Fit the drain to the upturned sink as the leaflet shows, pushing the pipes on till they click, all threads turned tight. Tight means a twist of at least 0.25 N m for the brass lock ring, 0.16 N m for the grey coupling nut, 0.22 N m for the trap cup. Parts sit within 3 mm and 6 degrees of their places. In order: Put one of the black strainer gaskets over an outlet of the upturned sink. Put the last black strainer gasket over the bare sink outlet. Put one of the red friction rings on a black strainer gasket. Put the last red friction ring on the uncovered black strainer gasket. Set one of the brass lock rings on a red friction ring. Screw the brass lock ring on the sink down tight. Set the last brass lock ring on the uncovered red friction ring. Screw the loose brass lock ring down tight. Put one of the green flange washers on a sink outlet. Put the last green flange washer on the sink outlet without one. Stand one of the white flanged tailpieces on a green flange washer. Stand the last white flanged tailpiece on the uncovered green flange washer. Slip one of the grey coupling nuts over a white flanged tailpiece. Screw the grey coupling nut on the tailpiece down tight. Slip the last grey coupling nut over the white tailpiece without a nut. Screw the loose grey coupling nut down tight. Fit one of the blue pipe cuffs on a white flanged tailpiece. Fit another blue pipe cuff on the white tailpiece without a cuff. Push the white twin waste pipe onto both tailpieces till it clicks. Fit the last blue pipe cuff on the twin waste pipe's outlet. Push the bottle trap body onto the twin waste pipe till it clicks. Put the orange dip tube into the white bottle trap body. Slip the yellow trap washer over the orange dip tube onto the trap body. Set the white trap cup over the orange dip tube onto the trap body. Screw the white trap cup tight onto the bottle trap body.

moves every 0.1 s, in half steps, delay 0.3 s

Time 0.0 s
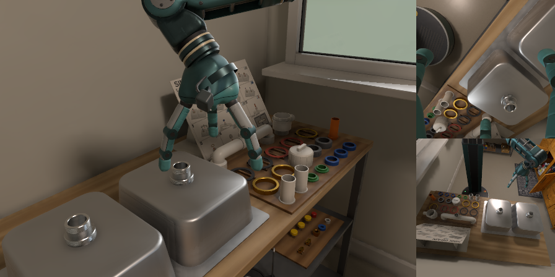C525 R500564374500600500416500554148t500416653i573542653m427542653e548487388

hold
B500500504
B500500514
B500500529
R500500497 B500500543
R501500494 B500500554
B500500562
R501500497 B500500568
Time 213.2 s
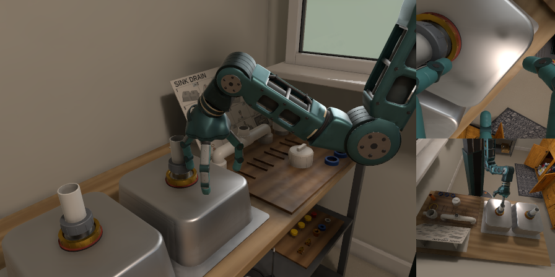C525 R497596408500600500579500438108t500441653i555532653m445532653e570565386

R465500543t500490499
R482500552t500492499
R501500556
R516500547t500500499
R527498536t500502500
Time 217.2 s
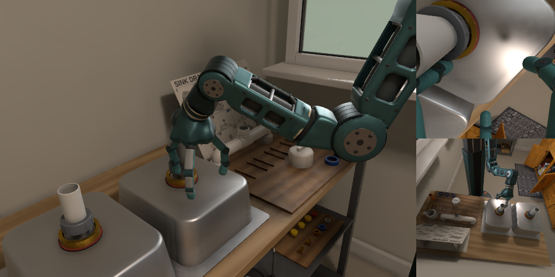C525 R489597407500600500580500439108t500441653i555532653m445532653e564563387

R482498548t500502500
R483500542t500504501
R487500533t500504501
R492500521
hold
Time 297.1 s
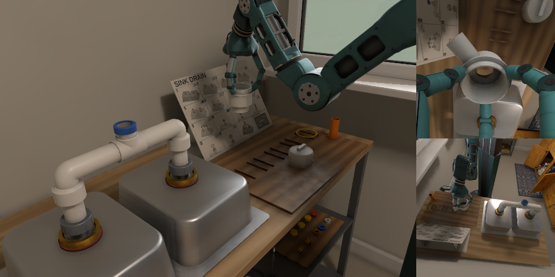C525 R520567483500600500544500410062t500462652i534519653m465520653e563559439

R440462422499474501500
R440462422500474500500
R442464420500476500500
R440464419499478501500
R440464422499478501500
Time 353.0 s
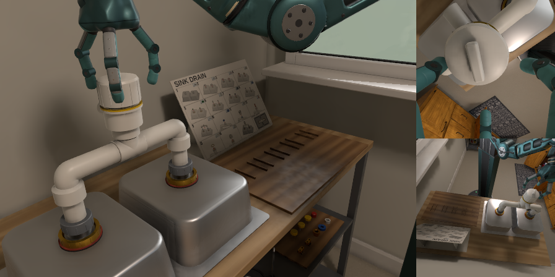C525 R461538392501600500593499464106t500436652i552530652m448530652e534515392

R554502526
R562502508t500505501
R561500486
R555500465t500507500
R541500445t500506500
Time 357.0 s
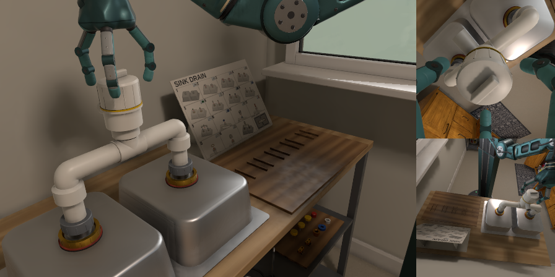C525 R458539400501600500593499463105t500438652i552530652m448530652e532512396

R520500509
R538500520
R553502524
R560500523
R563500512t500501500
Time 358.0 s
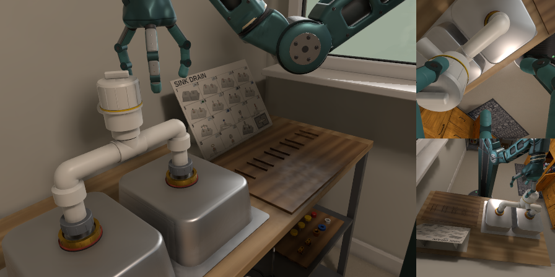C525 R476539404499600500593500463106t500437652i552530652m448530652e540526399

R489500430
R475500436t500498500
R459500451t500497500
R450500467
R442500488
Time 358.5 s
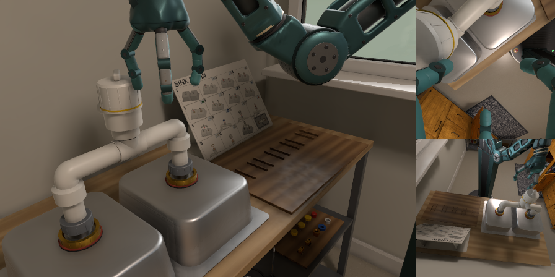C525 R480539387500600500593500463102t500442652i552530652m448530652e543529391

R438500507
R440500526
R449500542
R464498553
R478498559
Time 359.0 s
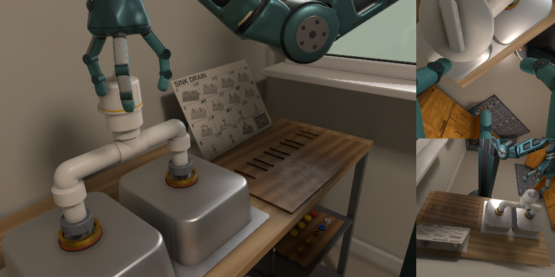C525 R466539383501600500593499464104t500440652i552530652m448530652e537519387

R487500556
R492500546
R495500527
hold
hold
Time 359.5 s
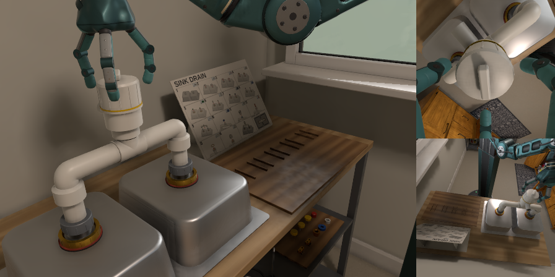C525 R458539397501600500593499464104t500440652i552530652m448530652e532513395

hold
R500502500500494500500t500503500i497498500m503498500
R500504500500488500500t500505500i495497500m505497500
R501506501500484500500t500505500
R501508501500482500500i495497500m505497500
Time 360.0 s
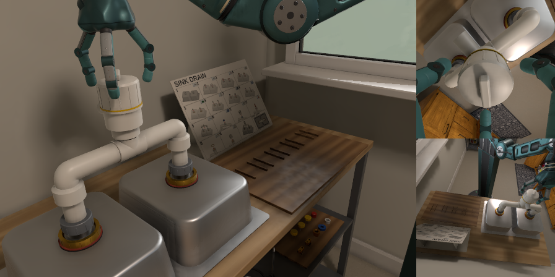C525 R457539399500600500593500464104t500440652i552530652m448530652e532512397

R500508500500484500500i496498500m504498500
R500506500500486500500t500501500
Rt500499500i499500500m501500500
Rt500504500i495497500m505497500
Rt500502500i499500500m501499500
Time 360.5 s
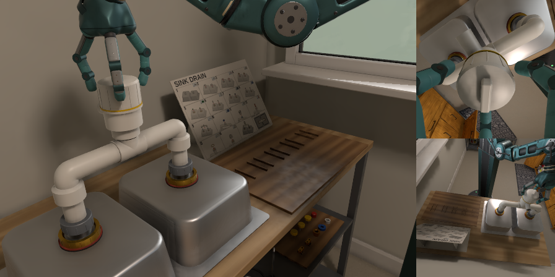C525 R457541399500600500598500478090t500445652i545526652m455526652e533514398

Rt500505500i496497500m504497500
Rt500505500i496498500m504498500
Rt500505500
Rt500505500i496498500m504498500
Rt500505500i500500501m504498500
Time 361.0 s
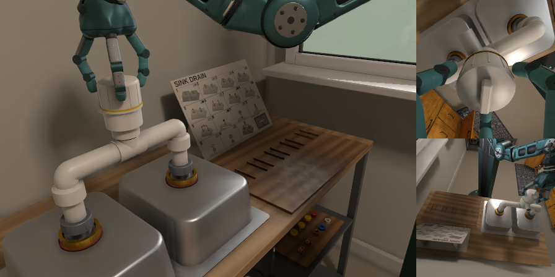C525 R457542400500600500598500480082t500449652i542524652m458524652e533514399

Rt500505500i501500500m500500501
Rt500502500i496498500m503498500
Rt500506499i489494498m509495498
Rt500511498i483490496m516491496
Rt500512497i483490495m517491495
Ri484491496m516491496
Ri484491496
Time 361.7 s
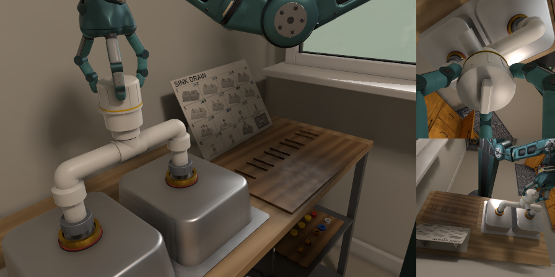C525 R457542400500600500598500480072t500456653i538522652m462522652e533514399

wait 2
R500500500500512500500
R500500500500524500500
R500500500500528500500
R500500500500530500500
R501500499501530501500
R501500499501530501500
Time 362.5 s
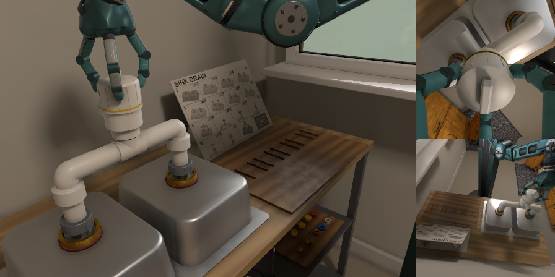C525 R457542400500600500595500469071t500456652i538522652m462522652e533514398

R500500500500530500500
R500500500500496500500
hold
hold
hold
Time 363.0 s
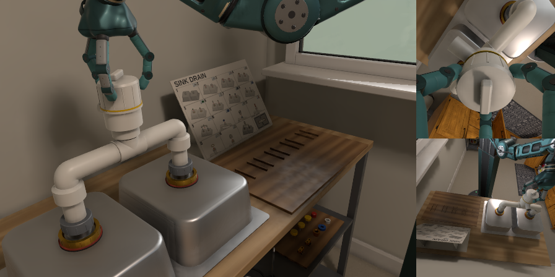C525 R457542399500600500586500448071t500456652i538522652m463522652e532512395

hold
R500500500500510500500
R500500500500518500500
R500500500501512501500
R500500500501506501500
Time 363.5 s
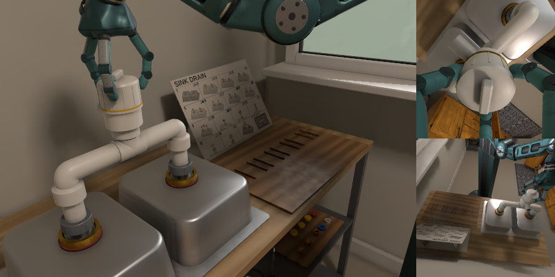C525 R457542400500600500588500452071t500456652i538522652m462522652e532513396

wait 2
Rt500506499i492496498m508496498
Rt500499500i500500501m501500500
Ri501500500m499500500
Rt500499500i501501500m499501500
Rt500498500i501501500m498501500
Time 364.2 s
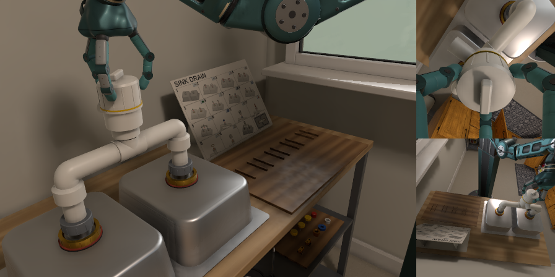C525 R457542400500600501584501446072t500455652i539522652m462522652e532512395

Rt500497500i502501500m498501500
Rt500495500i504502500m495503500
hold
hold
hold
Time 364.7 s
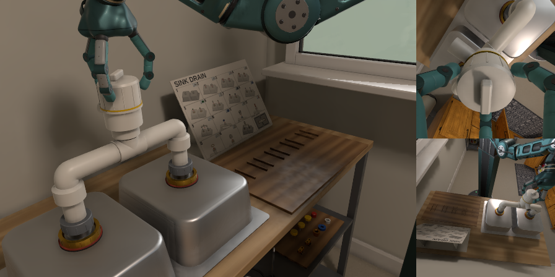C525 R457542400500600501583501445079t500452652i541524653m459523652e532512395

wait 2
R501482499499500499500
R503462500t500497500i502501500m498501500
R504446499t500492500i507504500m493504500
R510438493500496500500t500487500i512507500m488507500
R536440474500484500500t500484500i515509500m485508500
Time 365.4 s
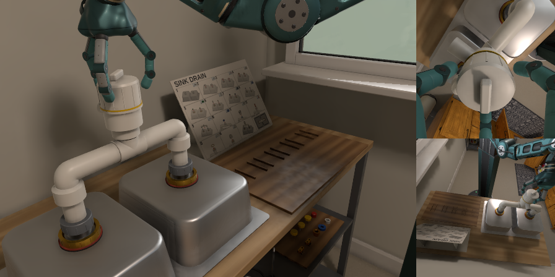C525 R457540399500600500583500445086t500449652i544525653m456526652e531511395

R565452455500472500500t500483500i516509500m485509500
R582474444500466500500t500486501i515509500m485509500
R590494440500464500500t500485500i512507500m487507500
R590514440500464497500
R584532443500464497500t500496500
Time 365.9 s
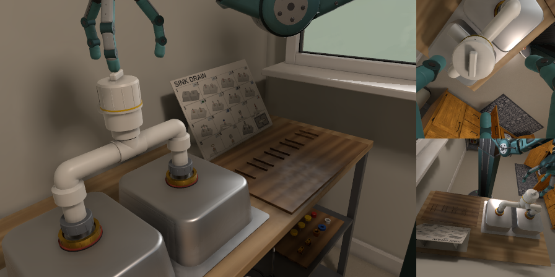C525 R465525394499600500589501454124t500430652i561535653m440535653e531510392

R571550450500468497500i501500500
R558562459500476497500
R538558476500486497500
R517544489499494499500
R504524499
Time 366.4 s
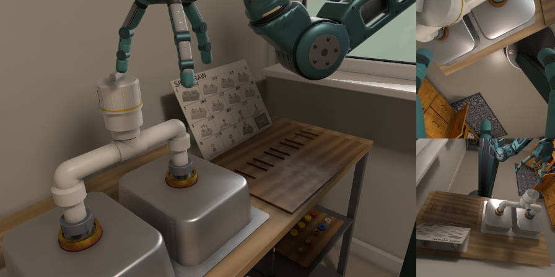C525 R487530379499600500599501486148t500416653i573542653m427542653e543527385

hold
R499500501
hold
hold
hold
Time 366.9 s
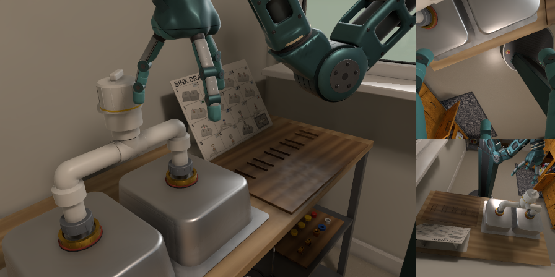C525 R492540376500600500600500492148t500416653i573542653m427542653e549534385

hold
hold
hold
hold
hold
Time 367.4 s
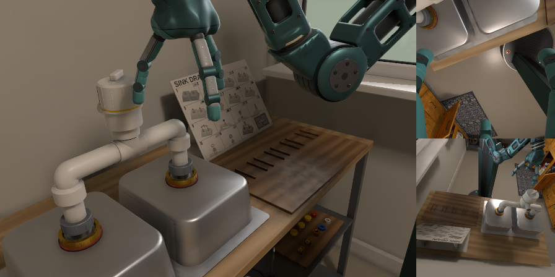C525 R492540376500600500600500492148t500416653i573542653m427542653e549534385

hold
hold
hold
hold
hold
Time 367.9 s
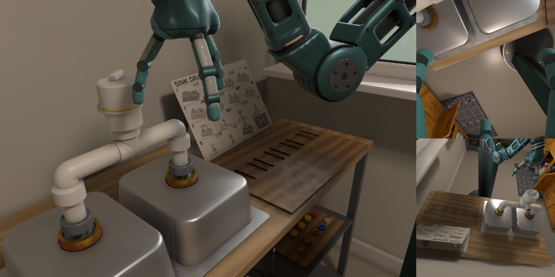C525 R492540376500600500600500492148t500416653i573542653m427542653e549534385

done
